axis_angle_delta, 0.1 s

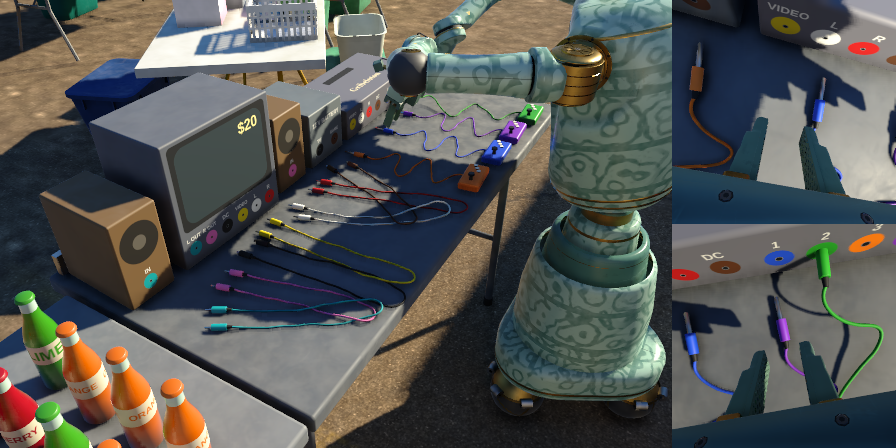R 571 -53 72, 38 3 -92, 9 -100 0, 31. L 565 120 73, 36 -2 -93, 2 -100 3, 32. Base. Camera -146 1423 804, 46 -66 -59, -84 -55 -4

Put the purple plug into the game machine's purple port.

right position: 0.7 0.0 -1.6; gripper: 2.8
left position: 0.0 0.0 0.0
base: 0.0 0.0 0.0
